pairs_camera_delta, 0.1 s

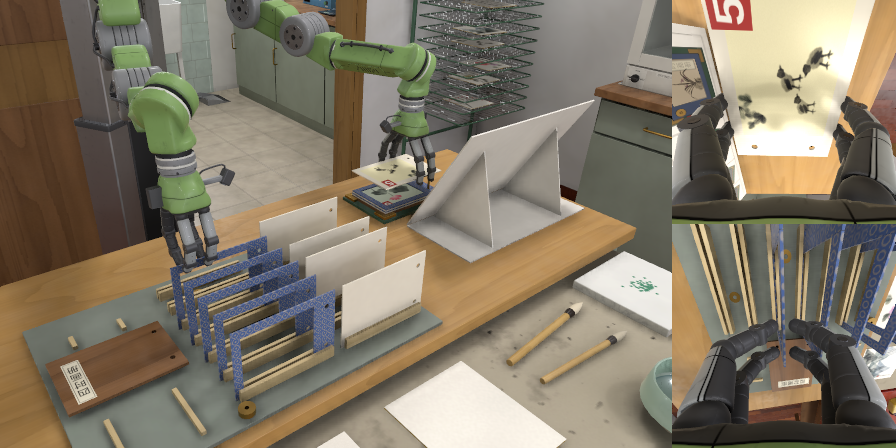R -233 57 946, 6 92 39, 60 27 -75, 10, tips 18 -13 146, 18 13 147, -18 14 146, -18 -13 147. L 171 -138 1416, -2 87 49, -61 -40 69, 119, tips 18 68 147, 18 -67 148, -18 -67 148, -18 68 148. Base. Camera 651, 2 -87 -49

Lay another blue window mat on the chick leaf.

R: position x=+0 y=+4 z=+2 rotation rx=+0.0 ry=+0.2 rz=+0.1 grip=-9 thumb thumb_x=+0 thumb_y=+4 thumb_z=+0 index index_x=+0 index_y=-6 index_z=+0 middle middle_x=+0 middle_y=-4 middle_z=+0 ring ring_x=+0 ring_y=+5 ring_z=+0 | L: position x=+3 y=+10 z=+8 rotation rx=+0.0 ry=+0.0 rz=-0.1 grip=-15 thumb thumb_x=+0 thumb_y=-18 thumb_z=+3 index index_x=+0 index_y=+29 index_z=+4 middle middle_x=+0 middle_y=+29 middle_z=+4 ring ring_x=+0 ring_y=-29 ring_z=+4 | base forward=+0 left=+0 turn_left=+0.0
